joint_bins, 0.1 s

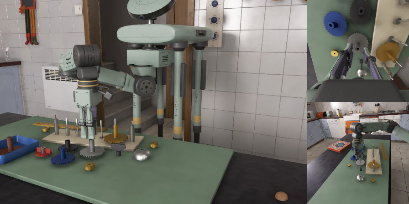R joints 30 106 -79 93 -73 100 -45, 714 167 98, 0 0 -100, -93 -36 0, 29. Torso joints 496. Base. Camera 1258 811 395, -79 -57 -24, -58 81 0

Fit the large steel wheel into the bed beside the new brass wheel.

129 126 126 130 126 126 129 61 128 128 128 128
